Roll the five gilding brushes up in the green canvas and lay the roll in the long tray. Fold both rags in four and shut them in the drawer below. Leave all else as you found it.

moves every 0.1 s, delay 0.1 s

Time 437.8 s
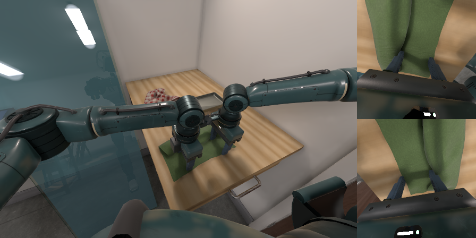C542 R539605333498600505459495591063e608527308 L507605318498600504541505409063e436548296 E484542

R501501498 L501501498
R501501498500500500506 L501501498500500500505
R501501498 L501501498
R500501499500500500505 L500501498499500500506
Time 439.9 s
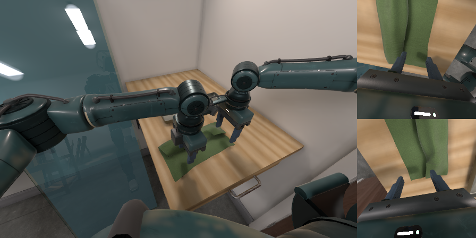C542 R545592338499600503459497591069e611525304 L508594317498600506541506409047e436543296 E484542

R512495520 L498495513506500503491
R511495520499500499500e498495501 L497496514506500503500
R511494520499500499500 L497496514506500503491
R511494520 L497496513507500503500
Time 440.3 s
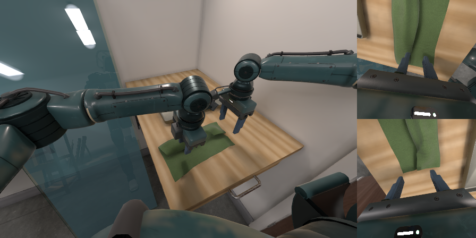C542 R549590346500600501459499591069e611524304 L507592323493599515540516410029e437540297 E484542

R511495519499500500500 L497495513507500503495
R509496516 L498496511505500502500
R506497512 L499497508503500501500
R504498506 L500499504502500501500
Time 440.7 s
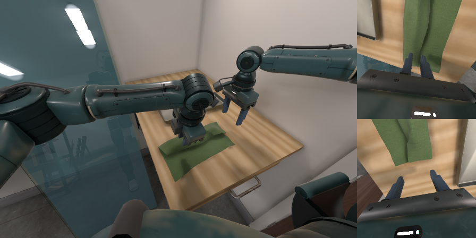C542 R554588354500600500459500591069e610523305 L506590328490597523540525412020e439537297 E484542

hold
R500500500
hold
hold
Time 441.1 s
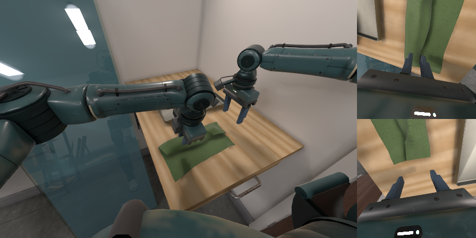C542 R554588355500600500459500591069e610523305 L506590328489596524539526412020e439537297 E484542

hold
R496501499499500499494 L498501501498500499497
R490503498499500499478 L497502503496500498494
R483504498500500500500 L495504506494500497500
R479505497501499500478 L494505507492500496496
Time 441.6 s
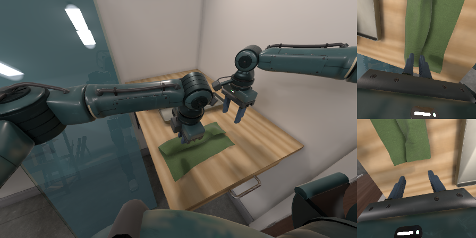C542 R551588354501600499459501591050e607523308 L505590329491597520540522411014e438538297 E484542

R477506497 L492505508491500496500
R476506497500500500479 L492504508491500496500
R477506496e484494511 L493505508491500496500
R477506496500500500485 L494505508492500496497
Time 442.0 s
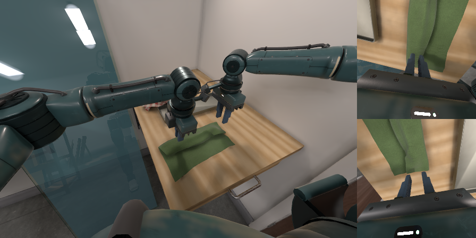C542 R542591353501600500459501591019e601522312 L502592332497600508541508409010e436541296 E484542

R478509497 L495508506494500497500
R480513498 L497511503497500498500
R485514498 L499511501
R489512498 L499508500500499500500
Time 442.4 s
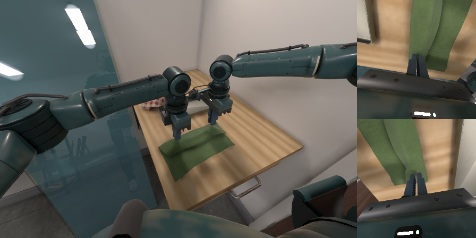C542 R533595351501600500458501591007e595522316 L500596334501600500541500409004e435545296 E484542

R495507499500500501500 L500504500
hold
R500500501
L500500500
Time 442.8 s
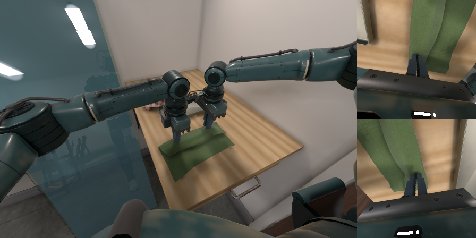C542 R531598351500600500458501591007e594523317 L500598335500600500541500409004e435545296 E484542

R500500500
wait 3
R500501500 L500501500
hold
R500502500 L500501500
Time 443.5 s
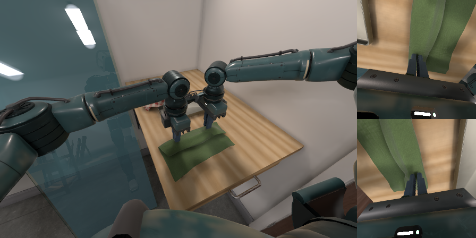C542 R531598351500600500458500591007e594523317 L500598335500600500541500409004e435545296 E484542

L500501500
R500501500
R500501500 L500501500
L500501500
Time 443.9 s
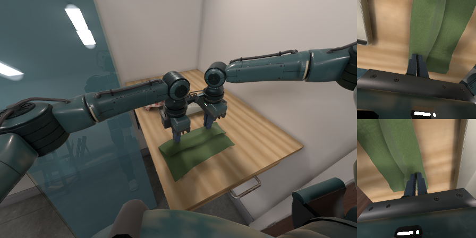C542 R531598351500600500458500591007e594523317 L500598335500600500541500409004e435545296 E484542

R500502500 L500501500
L500501500
L500501500
R500502500 L500501500
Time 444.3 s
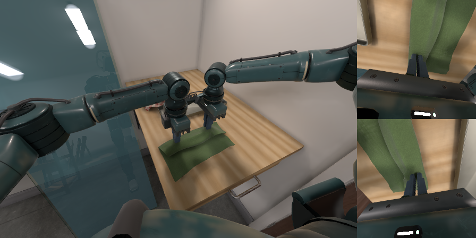C542 R531599351500600500458500591007e594524317 L500599335500600500541500409004e435546296 E484542

R500501500 L500501500
hold
hold
L500501500
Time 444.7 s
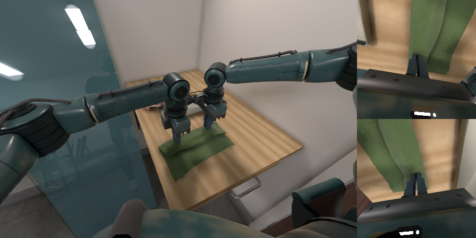C542 R531599351500600500458501591007e594524317 L500599334500600500541500409004e435546296 E484542

hold
hold
R501501498 L501501499
R502501496 L502501497
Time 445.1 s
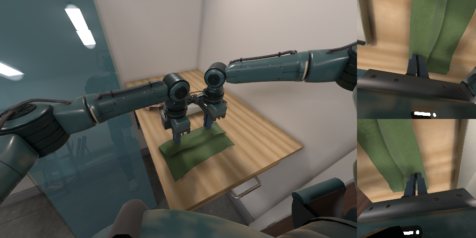C542 R531599351500600500458501591007e594524317 L500599334500600500541500409004e435546296 E484542

R502501495 L502501495
R502501495 L502501495
R502500496 L502501495
R503500496 L502500495
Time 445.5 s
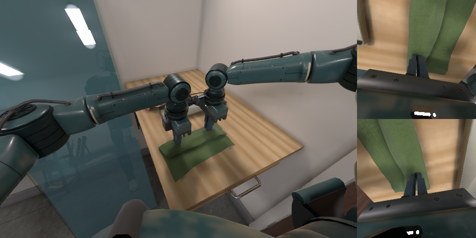C542 R532599349500600500458501591007e596524316 L501600333500600500541500409004e435546296 E484542

R503500495 L502500495
R502500495 L502501495
R502501495 L502501495
R502501495500500500497 L502501495
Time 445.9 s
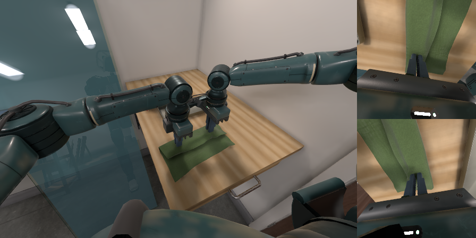C542 R533599347500600500458500591007e597524316 L502600331500600500541500409004e435547296 E484542

R502501496 L502501495
R502501496500500500506 L502501495
R502501495 L502501495
R502501495 L503501495
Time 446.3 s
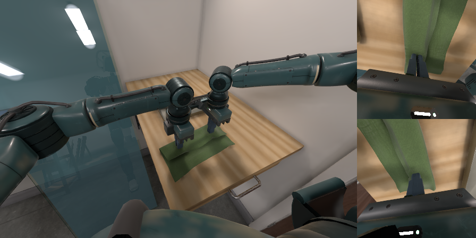C542 R534600345500600500458500591005e599524315 L503600328500600500541500409004e435547296 E484542

R502501495 L503500496
R502501495 L503500495
R503501495 L502501495
R503501496 L502501495
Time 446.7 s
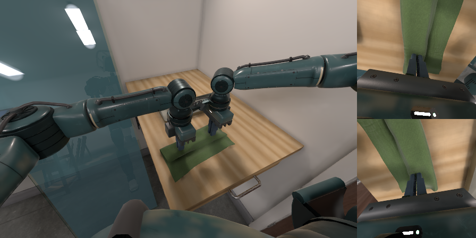C542 R534600343500600500458500591005e600524314 L504600326500600500541500409004e435547296 E484542

R502501496 L502501496
R502501495 L502500496
L501500497
hold
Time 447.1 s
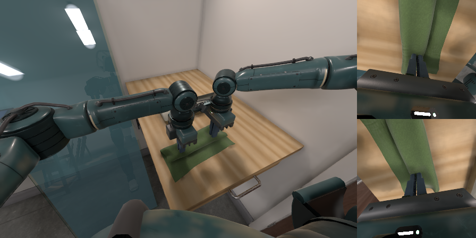C542 R536600341500600500458500591005e602525313 L505600325500600500542500409004e435548296 E484542

hold
hold
hold
hold
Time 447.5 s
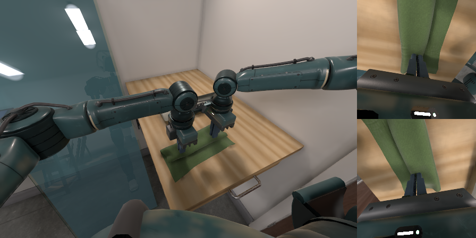C542 R536600341500600500458500591005e602525313 L504600325500600500541500409004e435548296 E484542

R500497499 L500498499
R501495498 L501495498
R503494497501500500500 L504494496501500501500
R506496495503500501500 L507495495502501501500
R508498494504500502500 L509498494503501502500
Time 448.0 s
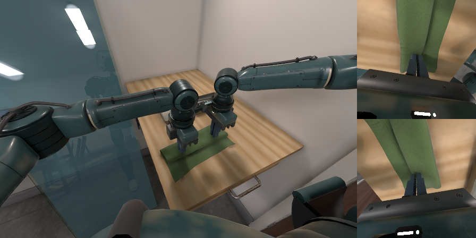C542 R536599341500600500458500591005e603524312 L505599324500600501541501409004e435547296 E484542

R510500494504501502500 L511500493504500502500
R511501494505500502500 L512501493505500502500
R510501494505500502500 L511501494505500502500
R510502494505500502500 L511501493505500502500
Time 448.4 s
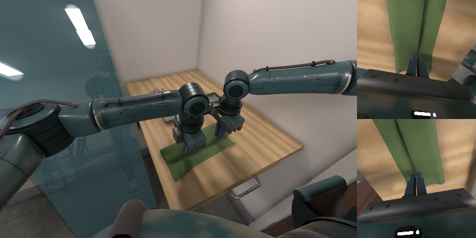C542 R541598338497600508459492591005e610526305 L510598321497600507541508409004e440546296 E484542

R509503494504500502500 L510502493505500502500
R506507495503500501500 L507506495
R502511497 L504511497501500501500
R500513500 L500513500
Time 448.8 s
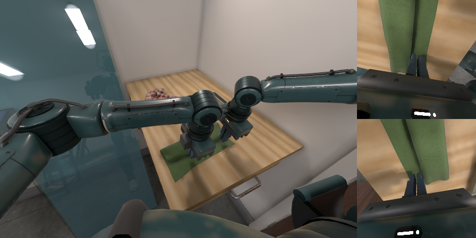C542 R543600336495599513459486590005e614529302 L514600318495599513541514410004e443546297 E484542

R499511502 L499511502
R498507504 L498508504
R498503505 L498505505
R498501504
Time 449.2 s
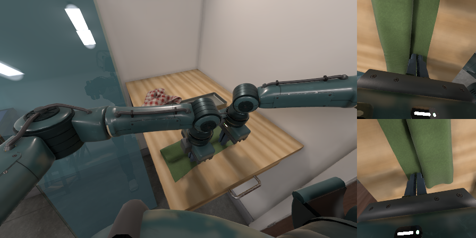C542 R543604336495599513459486590005e613529304 L513604319494599513540514410004e443548296 E484542

hold
R500500500
hold
hold
L500501500
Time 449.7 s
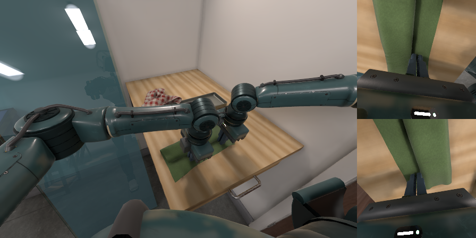C542 R543604337495599513459486590005e613529304 L513605320494599513541514410004e443548296 E484542

R500501500500500501500
R500502500 L500502501
R500502500 L500502501
R500502500 L500502500
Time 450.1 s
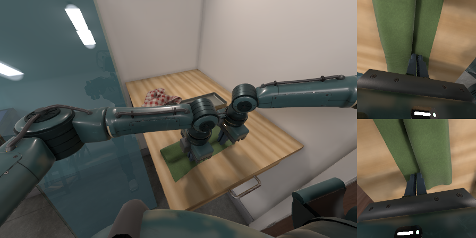C542 R543605337494599513459486590005e613530304 L513605320494599512541514410004e443548296 E484542

R500502500500500500497 L500502500
R500502501
R499502501499500500510 L499502500500500500505
hold
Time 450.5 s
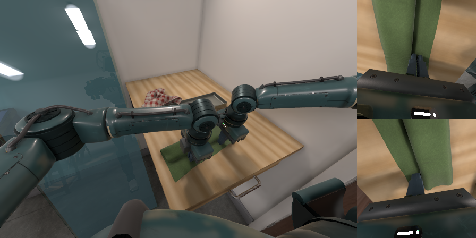C542 R543605337494599513459486590003e613530304 L513605320494599513541514410008e443548297 E484542

R500502499499500500511 L500502500499500500506
R501502499
R501501499499500499505 L500502499499500500505
L500502499499500500500
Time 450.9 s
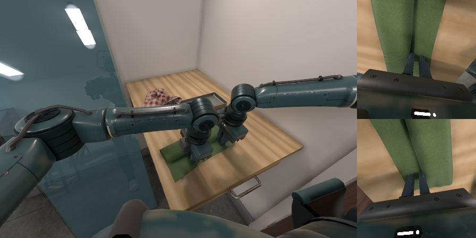C542 R543605337494599512459487590019e612530304 L513605320495599512541513410019e443548296 E484542

R501501499499500499505 L500502499499500500505
L500502499499500500500
R501502500499500500506 L500502499499500500506
R501501500499500500500 L500501500499500500500
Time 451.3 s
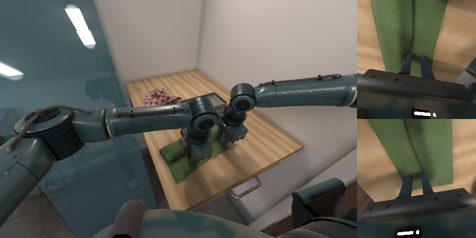C542 R543605337495599511459488591029e612530304 L513605320495599511541512409029e443549296 E484542

R501502499499500500505 L500502500499500500505
R500502500499500499500
R500502499 L500502499499500500500
hold
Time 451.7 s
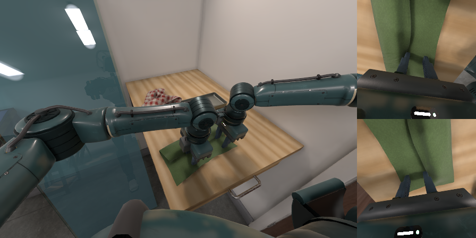C542 R543605337496599510459489591034e612530305 L513605320495599510541511409034e443549296 E484542

hold
R501501500
hold
L500501500500500500500
hold
R500501500500500500505 L500502500500500500503
R501502499
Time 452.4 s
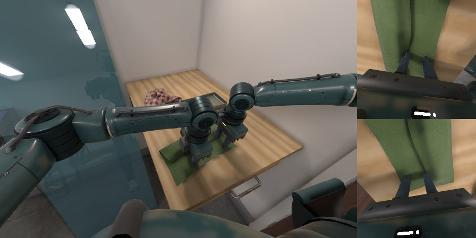C542 R543605337496599509459490591034e612529305 L513605320496599509541510409035e443549296 E484542

R501502497499500500507 L499502501500500500503
R502502496
R502502497499500499506 L499501501499500500504
R502502497 L499502502
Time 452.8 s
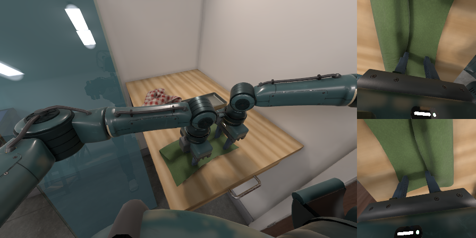C542 R543605336496600509459490591048e612530305 L513605320496599509541510409043e443549296 E484542

R502502497499500499506 L499502502499500500503
R502502496
R502502497499500500506 L499501501500500500503
R502502497 L499501502
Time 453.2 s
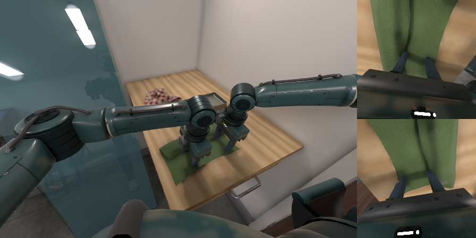C542 R544605335497600508459491591055e612530304 L513605321496600508541509409046e443549296 E484542

R502502497499500499505 L499502502500500500504
R502502497
R501502497499500500500 L499501502499499500500
hold
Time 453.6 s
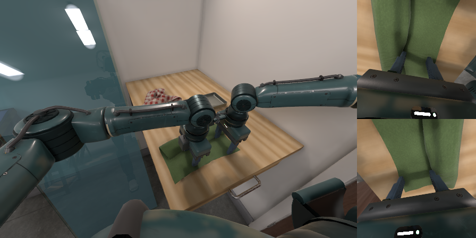C542 R544605334497600507459492591066e613530304 L513605321497600508541508409052e442549296 E484542

L500502501500500500500
hold
hold
R501497499500499499495 L500497500500500500495
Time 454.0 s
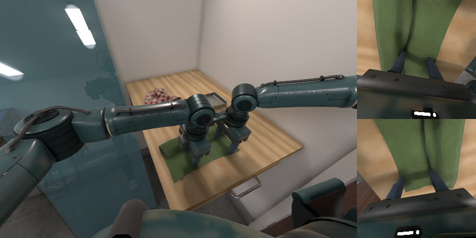C542 R544605334497600506459493591066e613530304 L512605321497600507541508409052e442549296 E484542

R501491498500499499490 L501492499500500500490
R501483499500500500500 L501484499
R500479500500500500490 L500480499500500500495
R498480503 L499480501
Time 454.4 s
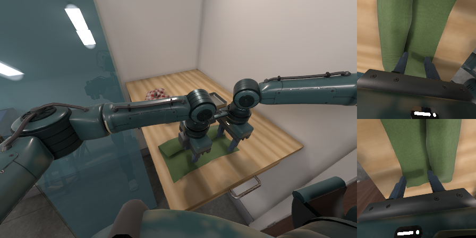C542 R545599333497600506459493591047e614529302 L513599321497600507541508409037e442547297 E484542

R495484506499500500487 L497483504499500500491
R491490512498500499500 L493490510498500499500
R488497517497500499486 L488496515497500499490
R486500519497500499500 L486499518497500498500
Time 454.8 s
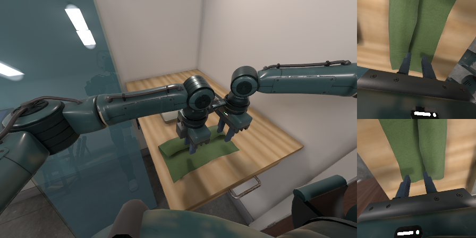C542 R541595338498600504458496591025e610526306 L510594324498600505541505409019e441545297 E484542

R486499519498500499487 L487499518497500498491
R487499519498500498500e479493516 L487500517497500499500
R487500519498500499496e479494515 L487501517498500499500
R488503519e481497513 L487503517499500499500
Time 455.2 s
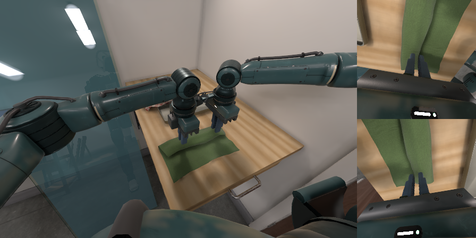C542 R536594346500600500458500591010e601524313 L504594332500600500541500409010e438545296 E484542

R489505517500500500500 L489506515
R494509511 L493509510
R498510505500500500500 L497510504
R501507500 L500506500
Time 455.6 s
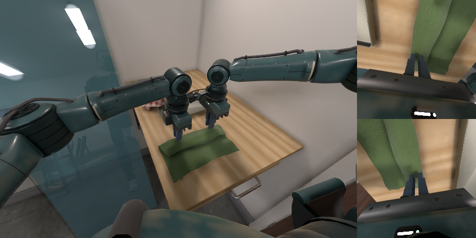C542 R533597350500600500458501591010e597525316 L501597336500600500541500409010e437546296 E484542

R500503500
hold
hold
R500500500
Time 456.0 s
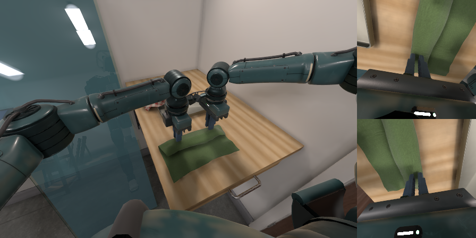C542 R533598350500600500458500591010e596525316 L501598336500600500541500409010e437547296 E484542

hold
hold
L500501500
hold
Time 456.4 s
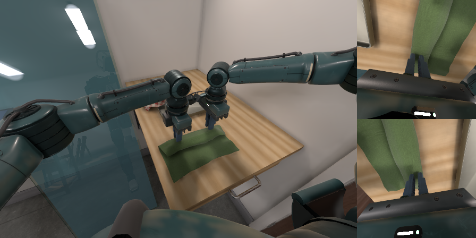C542 R533598350500600500458500591010e597525316 L501598336500600500541500409010e437547296 E484542

R500501500
L500501500
hold
R500501500 L500501500
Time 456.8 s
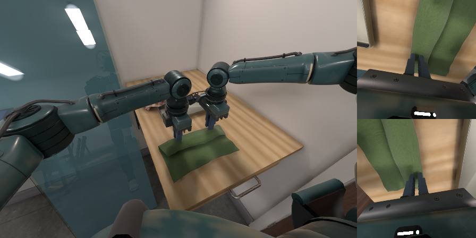C542 R533598350500600500458500591010e597525316 L501598336500600500541500409010e437547296 E484542

L500501500
hold
R500501500 L500501500
L500501500
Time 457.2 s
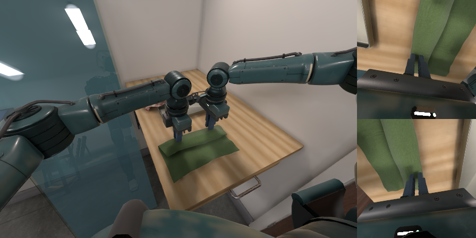C542 R533598350500600500458500591010e597525316 L501599336500600500541500409010e437547296 E484542

hold
R500501500 L500501500
L500501500
R500501500 L500502500
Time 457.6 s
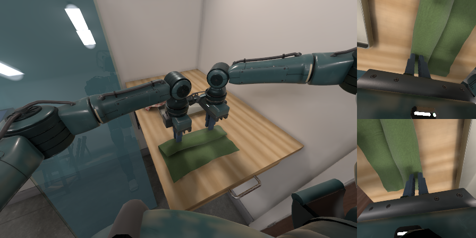C542 R533599350500600500458500591010e596525316 L501599336500600500541500409010e437547296 E484542

R501501499 L500501499
R502501497 L501501497
R502501495 L502501495
R502501494 L503501495
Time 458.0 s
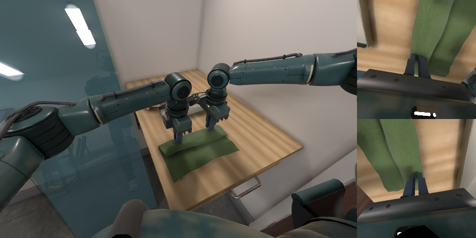C542 R533599349500600500458500591010e597525316 L501600335500600500541500409010e437548296 E484542

R502501495 L502501495
R503501495 L502501495500500500497
R503500495 L502501495
R502500495 L503501495500500500505
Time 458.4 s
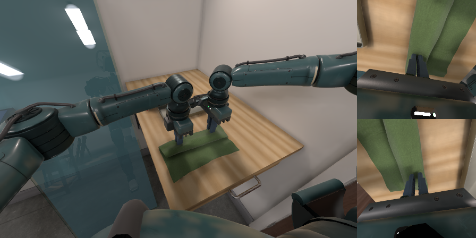C542 R534599347500600500458500591010e599526315 L502600333500600500541500409004e437548296 E484542

R502501495 L503501494
R502501495 L503501494
R503501495 L502500495500500500497
R503501495 L502500495
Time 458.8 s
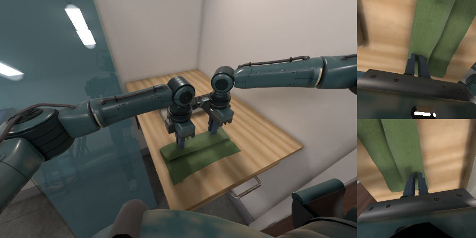C542 R535599345500600500458500591010e600526314 L503600331500600501541500409010e437549296 E484542

R502501495 L502501495
R502500494 L502501495499500500506
R502500494 L502501495
R503501495 L503500494
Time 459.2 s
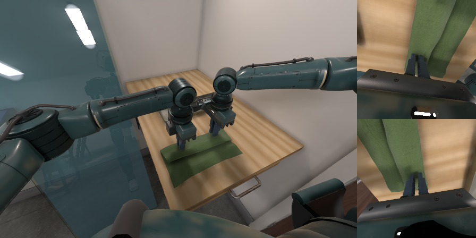C542 R536599343500600500458500591010e602526313 L504600328500600500541500409009e437549296 E484542

R502501495 L503500494
R502501495 L503501495
R502501495 L502501495
R503501495 L502501495
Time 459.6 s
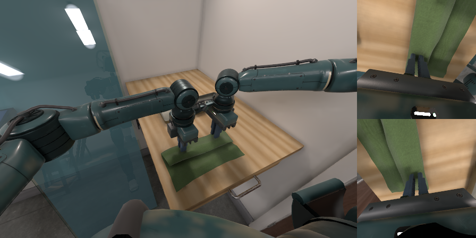C542 R537600341500600500458500591010e603526312 L505600326500600500541500409009e437549296 E484542

R503500495 L502501495
R503500495 L503501495
R502501496 L502500496
L501500498
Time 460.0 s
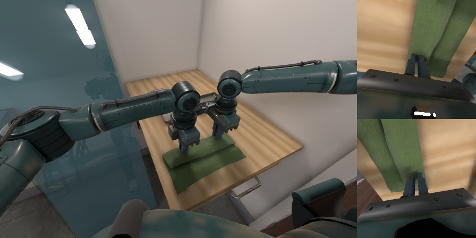C542 R538600339500600500458500591010e605527311 L506600324500600500541500409009e437550296 E484542

hold
hold
R500498500 L500498500500500500505
R500495500500500500509 L500496500500500500509
R500493499 L500494499
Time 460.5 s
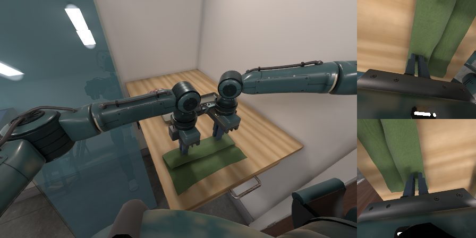C542 R538599339500600500458500591010e605526310 L506600324500600500541500409017e437549296 E484542

R500494498500500500520 L500493499500500500513
R500495498 L500494498
R500497497500500500517 L501496497500500500516
R500498496 L501498497
